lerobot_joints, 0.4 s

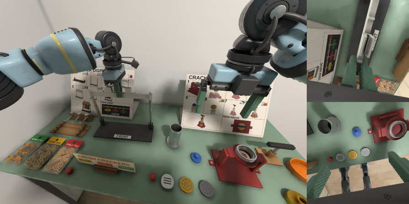R joints 131 30 -70 99 -75 113 -106, 471 -131 295, 0 0 -100, 0 -100 0, 110. L joints 136 33 -95 72 -78 98 -47, 606 237 228, 0 0 -100, -100 -6 0, 7. Torso joints 374. Base. Camera 212 14 492, 80 13 -59, 17 -99 0
{"right_j1.pos": 131.0, "right_j2.pos": 29.6, "right_j3.pos": -70.4, "right_j4.pos": 98.6, "right_j5.pos": -75.2, "right_j6.pos": 113.0, "right_j7.pos": -106.2, "right_grip.pos": 100, "left_j1.pos": 135.8, "left_j2.pos": 33.1, "left_j3.pos": -94.7, "left_j4.pos": 72.4, "left_j5.pos": -78.1, "left_j6.pos": 98.0, "left_j7.pos": -46.9, "left_grip.pos": 7, "t1.pos": 374.1, "forward.pos": 0.0, "left.pos": 0.0, "turn_left.pos": 0.0}

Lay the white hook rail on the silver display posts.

{"right_j1.pos": 131.0, "right_j2.pos": 29.6, "right_j3.pos": -70.4, "right_j4.pos": 98.5, "right_j5.pos": -75.2, "right_j6.pos": 113.0, "right_j7.pos": -106.3, "right_grip.pos": 100, "left_j1.pos": 135.5, "left_j2.pos": 33.3, "left_j3.pos": -94.6, "left_j4.pos": 72.4, "left_j5.pos": -77.9, "left_j6.pos": 97.7, "left_j7.pos": -47.1, "left_grip.pos": 28, "t1.pos": 374.0, "forward.pos": 0.0, "left.pos": 0.2, "turn_left.pos": 0.0}
